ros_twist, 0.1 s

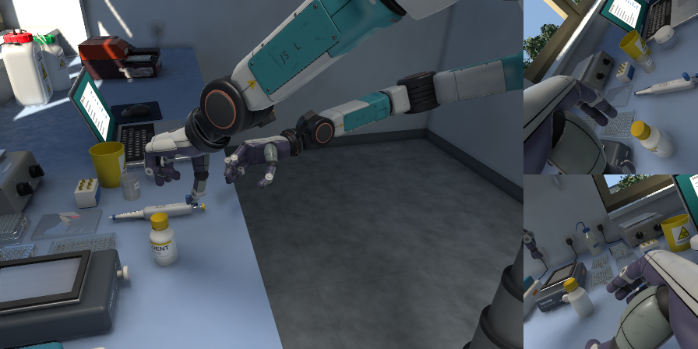R 579 251 113, -19 89 -42, 95 27 14, 60, tips 15 10 122, 21 85 123, 5 84 122, -13 86 119, -28 86 105. L 575 446 188, 18 7 -98, -98 9 -18, 55, tips 15 -13 122, 24 -83 123, 6 -82 123, -8 -31 76, -18 -32 67. Camera 159 827 509, 48 -73 -48, -84 -55 -1

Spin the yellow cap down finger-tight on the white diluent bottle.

right_twist: {linear: {x: 0.000, y: 0.000, z: 0.000}, angular: {x: 0.00, y: 0.00, z: 0.00}}
right_gripper: {position: 0.060}
right_thumb: {thumb_x: 0.000, thumb_y: 0.000, thumb_z: 0.000}
right_index: {index_x: 0.000, index_y: 0.000, index_z: 0.000}
right_middle: {middle_x: 0.000, middle_y: 0.000, middle_z: 0.000}
right_ring: {ring_x: 0.000, ring_y: 0.000, ring_z: 0.000}
right_little: {little_x: 0.000, little_y: 0.000, little_z: 0.000}
left_twist: {linear: {x: -0.009, y: 0.005, z: 0.003}, angular: {x: -0.02, y: 0.00, z: 0.03}}
left_gripper: {position: 0.055}
left_thumb: {thumb_x: 0.000, thumb_y: 0.000, thumb_z: 0.000}
left_index: {index_x: 0.000, index_y: 0.000, index_z: 0.000}
left_middle: {middle_x: 0.000, middle_y: 0.000, middle_z: 0.000}
left_ring: {ring_x: 0.000, ring_y: 0.003, ring_z: 0.013}
left_little: {little_x: 0.000, little_y: 0.002, little_z: 0.016}
